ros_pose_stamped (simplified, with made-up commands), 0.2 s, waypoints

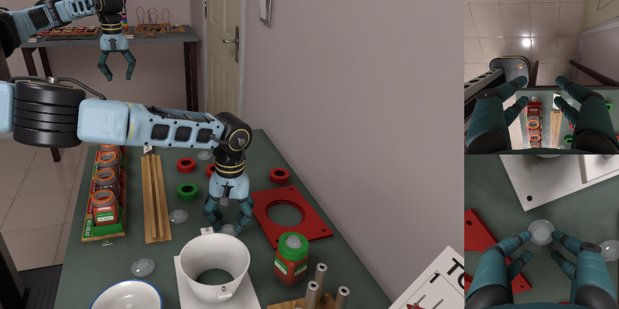R 601 -323 23, 0 0 -100, -94 35 0, 29, tips 19 -23 131, 19 23 131, -19 23 131, -19 -23 131. L 374 269 191, 0 0 -100, 100 -2 0, 42, tips 19 29 131, 19 -30 131, -19 -29 131, -19 29 131. Base. Camera 452 -888 538, 23 83 -51, 97 -25 2
right_pose: {position: {x: 0.6006, y: -0.3233, z: 0.0227}, orientation: {x: 0.572, y: -0.820, z: 0.002, w: 0.001}}
right_gripper: {position: 0.0291}
right_thumb: {thumb_x: 0.0185, thumb_y: -0.0228, thumb_z: 0.1312}
right_index: {index_x: 0.0186, index_y: 0.0225, index_z: 0.1312}
right_middle: {middle_x: -0.0186, middle_y: 0.0227, middle_z: 0.1312}
right_ring: {ring_x: -0.0186, ring_y: -0.0233, ring_z: 0.1310}
left_pose: {position: {x: 0.3742, y: 0.2685, z: 0.1909}, orientation: {x: -0.716, y: -0.698, z: -0.002, w: 0.000}}
left_gripper: {position: 0.0421}
left_thumb: {thumb_x: 0.0189, thumb_y: 0.0287, thumb_z: 0.1310}
left_index: {index_x: 0.0186, index_y: -0.0296, index_z: 0.1312}
left_middle: {middle_x: -0.0186, middle_y: -0.0289, middle_z: 0.1308}
left_ring: {ring_x: -0.0186, ring_y: 0.0286, ring_z: 0.1310}
base: {forward: 0.0000, left: 0.0000, turn_left: 0.000}

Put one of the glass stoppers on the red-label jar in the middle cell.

right_pose: {position: {x: 0.6006, y: -0.3235, z: 0.0224}, orientation: {x: 0.572, y: -0.820, z: 0.002, w: 0.001}}
right_gripper: {position: 0.0100}
right_thumb: {thumb_x: 0.0185, thumb_y: -0.0108, thumb_z: 0.1312}
right_index: {index_x: 0.0186, index_y: 0.0115, index_z: 0.1312}
right_middle: {middle_x: -0.0186, middle_y: 0.0107, middle_z: 0.1312}
right_ring: {ring_x: -0.0186, ring_y: -0.0113, ring_z: 0.1310}
left_pose: {position: {x: 0.3744, y: 0.2684, z: 0.1909}, orientation: {x: -0.716, y: -0.698, z: -0.002, w: 0.000}}
left_gripper: {position: 0.0417}
left_thumb: {thumb_x: 0.0190, thumb_y: 0.0286, thumb_z: 0.1310}
left_index: {index_x: 0.0186, index_y: -0.0292, index_z: 0.1311}
left_middle: {middle_x: -0.0186, middle_y: -0.0295, middle_z: 0.1309}
left_ring: {ring_x: -0.0186, ring_y: 0.0290, ring_z: 0.1310}
base: {forward: 0.0000, left: -0.0001, turn_left: 0.000}
